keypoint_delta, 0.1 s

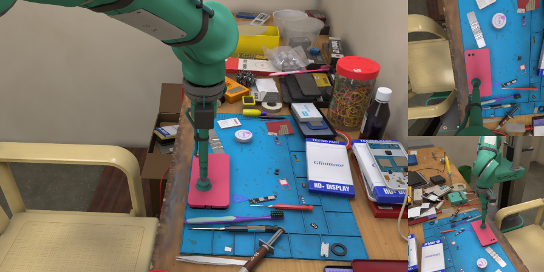R 0 520 572, 0 100 0, 100 0 2, 0. Camera 1297, 0 57 82, 100 0 0

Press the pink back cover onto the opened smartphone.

R500506500501499500501499500
